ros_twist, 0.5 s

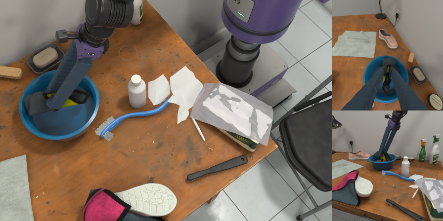R 885 -17 130, 45 -21 -87, -41 -91 1, 10. Camera 950 594 1153, -28 -33 -90, -81 59 3

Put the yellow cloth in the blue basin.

twist: {linear: {x: 0.000, y: -0.001, z: -0.133}, angular: {x: 0.00, y: 0.00, z: 0.00}}
gripper: {position: 0.005}
